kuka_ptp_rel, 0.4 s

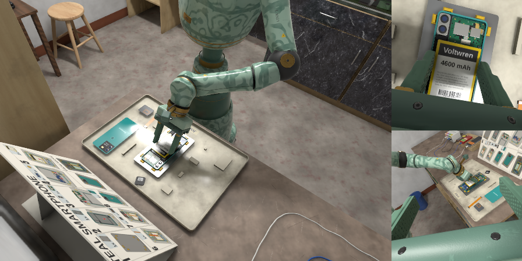R joints 50 45 -34 118 -88 70 -48, 405 -69 436, 4 95 -30, 99 -7 -10, 110. L joints 13 53 -33 99 45 -73 -102, 452 408 46, 46 18 -87, 37 -93 0, 59. Torso joints 453. Camera 662 890 748, -36 -53 -77, -86 50 6

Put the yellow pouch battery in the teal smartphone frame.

L: PTP_REL {A1 0.24, A2 -0.69, A3 -0.32, A4 -1.32, A5 -0.15, A6 0.32, A7 -0.18}
L: GRIP(48.7)
